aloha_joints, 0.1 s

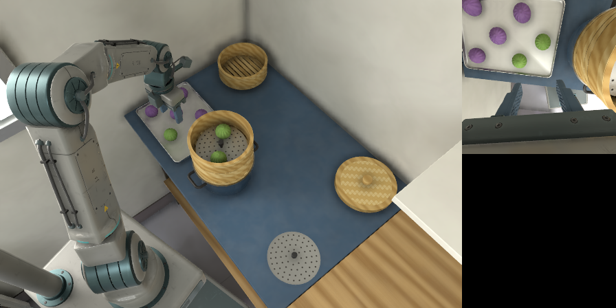R joints -47 21 -23 111 11 50 22, 460 211 190, -1 0 -100, -8 -100 0, 54. Torso joints 540. Camera 67 -350 1042, 38 34 -86, 59 -81 -5
[-0.820, 0.373, -0.407, 1.939, 0.190, 0.873, 0.392, 0.49, 0.540]

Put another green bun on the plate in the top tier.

[-0.837, 0.480, -0.386, 1.935, 0.245, 0.772, 0.478, 0.49, 0.540]
